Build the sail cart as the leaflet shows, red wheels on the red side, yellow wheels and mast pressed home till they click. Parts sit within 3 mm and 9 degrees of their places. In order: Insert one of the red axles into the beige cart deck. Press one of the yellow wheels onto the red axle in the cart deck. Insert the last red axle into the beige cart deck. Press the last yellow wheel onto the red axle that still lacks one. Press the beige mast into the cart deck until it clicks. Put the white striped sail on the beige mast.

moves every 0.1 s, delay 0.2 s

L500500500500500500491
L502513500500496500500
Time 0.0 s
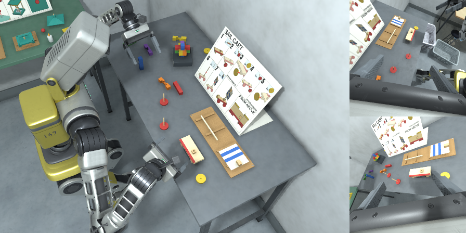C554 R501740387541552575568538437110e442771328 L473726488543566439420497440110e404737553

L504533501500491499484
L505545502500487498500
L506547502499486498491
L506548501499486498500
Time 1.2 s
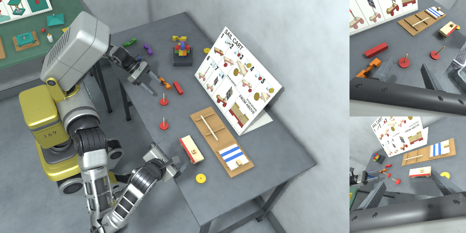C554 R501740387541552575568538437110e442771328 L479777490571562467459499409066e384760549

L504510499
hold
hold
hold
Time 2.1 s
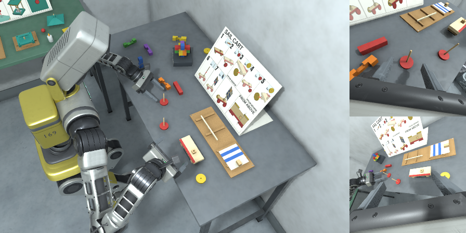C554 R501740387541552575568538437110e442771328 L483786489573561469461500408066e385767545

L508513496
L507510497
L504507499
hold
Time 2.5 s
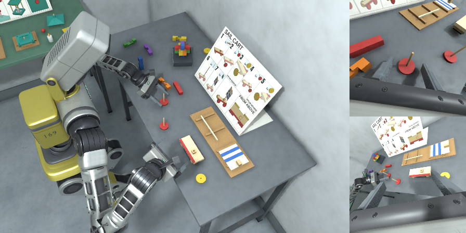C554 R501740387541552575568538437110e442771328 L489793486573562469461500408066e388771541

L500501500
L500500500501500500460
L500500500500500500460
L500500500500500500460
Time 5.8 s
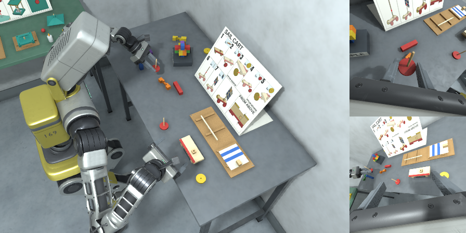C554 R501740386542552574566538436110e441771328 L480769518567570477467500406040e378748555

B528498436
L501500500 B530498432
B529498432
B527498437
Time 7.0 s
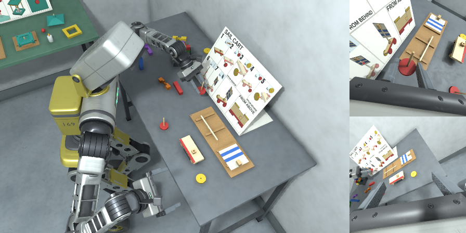C554 R500740353568552552536538415110e422771324 L532770483552570452433500426040e453748558

hold
L494503490501496506500
L489506480502492513500
L487507477503490515500
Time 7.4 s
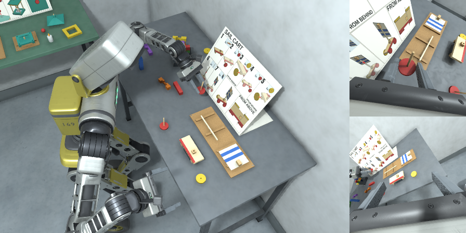C554 R500740353568552552536538415110e422771324 L532770483552571453433499425040e453748558

L486508477503490516500
L486507477502490516500
L486507477502490515500
L486507476503490515500
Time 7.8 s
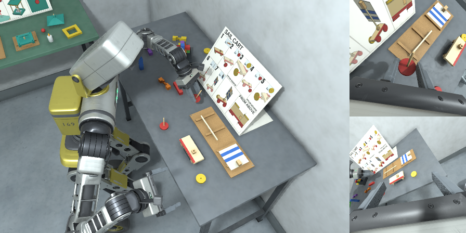C554 R500740353568552552536538415110e422771324 L526773472540583462447488416040e464752551

L485507476503490516500
L485507476502490516500
L485506477502490515500
L485506477502490515500
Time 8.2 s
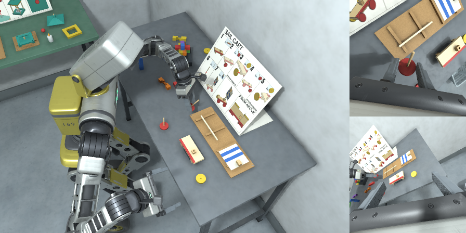C554 R500740353568552552536538415110e422771324 L521776463527591470462481410040e477754540

L486506476502490516500e519496475
L485506476502491516500e518491477
L485505476502491515500e516490479
L485506476502490515500e514491479
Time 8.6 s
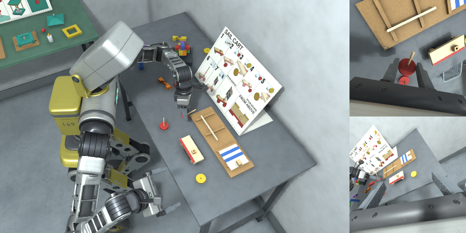C554 R500740353568552552536538415110e422771324 L514779452506597476484477404040e486754528

L486506476502490515500
L485505476502490515500e510500476
L485505475502490516500e510495479
L485504475502490515500
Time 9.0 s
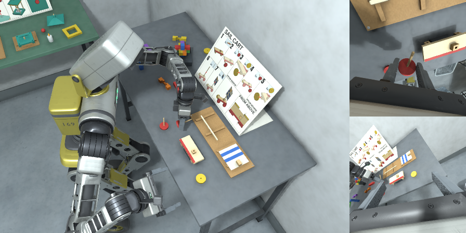C554 R500740353568552552536538415110e422771324 L507781441487597478503479402040e492751519

L485504475502490515500
L485504475502490515500
L486504475502490515500
L486504475502490515500
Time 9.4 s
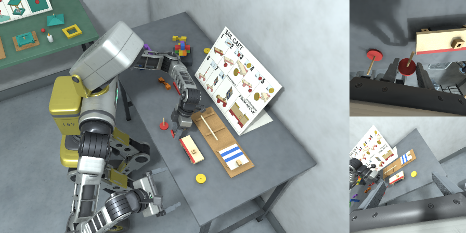C554 R500740353568552552536538415110e422771324 L501783430468592478523485404040e495751509

L486505476502490515500
L488506478502491514500
L491509482501492512500
L496516490501495507500
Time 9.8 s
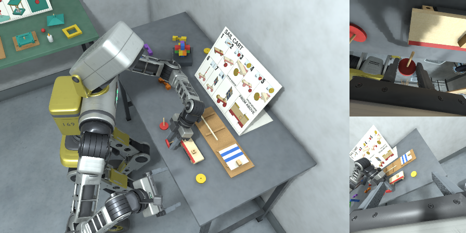C554 R500740353568552552536538415110e422771324 L495785420453585475538494408040e496755499

L501521497
L502514500
hold
hold
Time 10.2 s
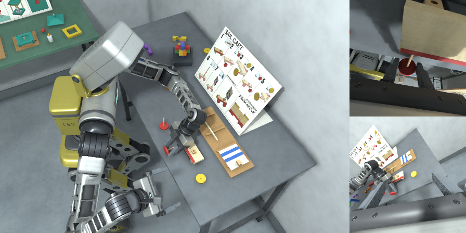C554 R500740353568552552536538415110e422771324 L494792415445579473545500411040e494759495

hold
L502501501
L504501502499500501500
L504500502
L504500502
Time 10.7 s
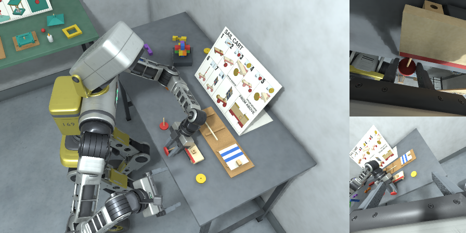C554 R500740353568552552536538415110e422771324 L494793415446579473545500411040e494760495

L504500502
L504500502
L504500502
L503500501
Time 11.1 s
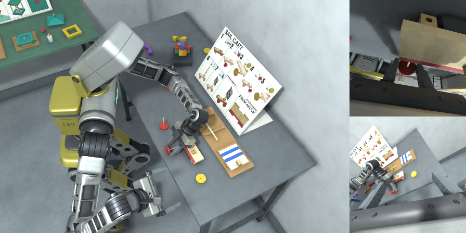C554 R500740353568552552536538415110e422771324 L496793416445579472545500411040e494759496

L502500501
hold
hold
hold
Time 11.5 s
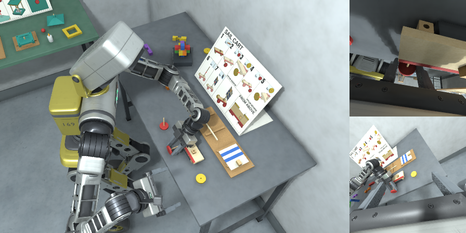C554 R500740353568552552536538415110e422771324 L497793417445579472545500411040e494759496

L504500502
L508500504501501500500
L510500505
L509500504
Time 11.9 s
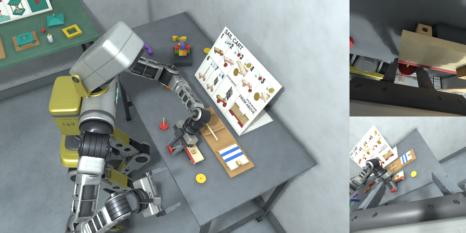C554 R500740353568552552536538415110e422771324 L498793418445579472545500411040e494759496

L506500503
hold
hold
hold
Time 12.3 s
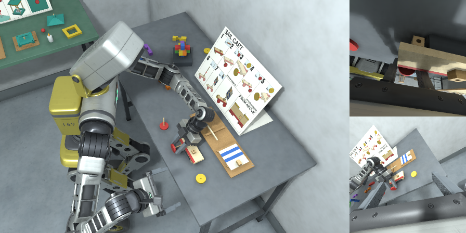C554 R500740353568552552536538415110e422771324 L501793419445579473544500410040e495757495

R502509509497493499488 L500500500500500500516
R503519518495486498476 L500497500
R504523521494483497500 L500485500
R504523522493483497487 L499471500
R504524524493484497500 L499465502500501499500
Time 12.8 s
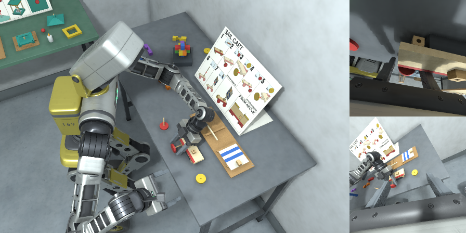C554 R501744357563553557545534418086e422772324 L501793419445579473544500410056e495757496

R504525525494484497488 L500464507500502497504
R504526526494484497500 L504466521499504492500e507474522
R504526528494483497488 L508469535499506488504e506465536
R503527531493483497500 L511471543499508486500e502461542
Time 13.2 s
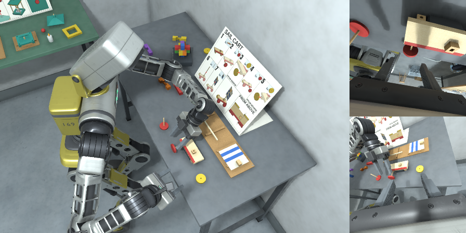C554 R502754366552556565564525427062e423774325 L501781420446580474543500410060e497751497

R502527532493484498488 L511473545499508486500e497468540
R500527534494484498500 L512478547499508486500e491474542
R499527535494484497488 L513484549499508486500e486475544
R497526536493484497500 L513489551499508487500
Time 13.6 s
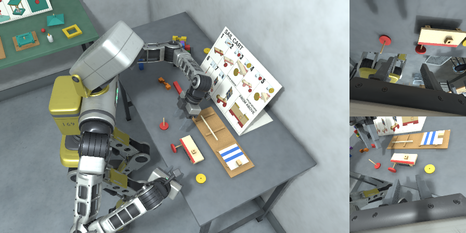C554 R504767381535562571583515446037e427773324 L505766438461589477532490406064e498736514

R494524538493484497488 L512493552499507487500
R492524538494484497500 L513498553500507488500
R490523537494483497487 L513500553500507488500
R487521534494483497500 L513501552500506488500
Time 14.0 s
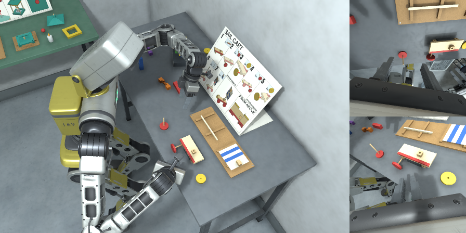C554 R502779397520568571594507467013e436772323 L510760460478595479518483403064e490729533

R485519531494485498500 L513500552499506488500
R489519524496491499500 L512500552499507488500
R495518515 L513500552500507488500
R498511507500499500500 L513500552500506488500
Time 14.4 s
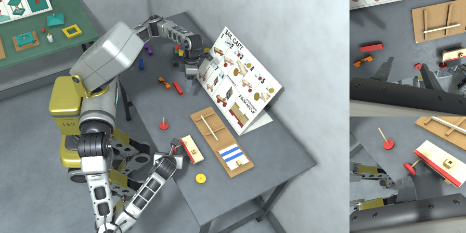C554 R497788412505573568600501491000e447776327 L516760483494598480505480402064e476729548

L513500552499506488500
L513500552499506488500
L513499552500507488500
L513499552500507488500
